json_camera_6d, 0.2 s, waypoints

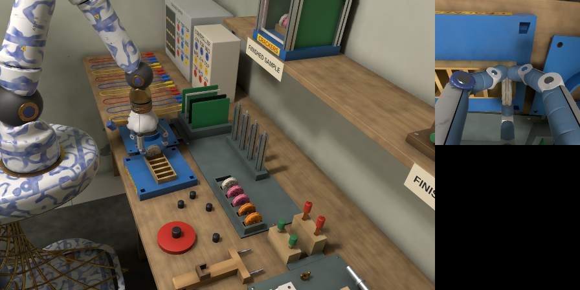R -223 18 1109, -6 81 59, 4 -59 81, 32, tips 0 -8 146, 6 4 146, -49 28 148. Base. Camera 737, 7 -81 -59
{"arm": {"position": [-0.223, 0.018, 1.109], "rotation": [-0.997, -0.072, -0.004, 0.039, -0.587, 0.809], "gripper": 0.032, "thumb": [0.000, -0.008, 0.146], "index": [0.006, 0.004, 0.146], "middle": [-0.049, 0.028, 0.148]}, "base": [0.000, 0.000, 0.000]}

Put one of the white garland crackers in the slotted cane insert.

{"arm": {"position": [-0.223, 0.018, 1.109], "rotation": [-0.997, -0.072, -0.005, 0.039, -0.587, 0.809], "gripper": 0.040, "thumb": [0.000, -0.012, 0.147], "index": [0.008, 0.005, 0.146], "middle": [-0.054, 0.031, 0.148]}, "base": [0.000, 0.000, 0.000]}
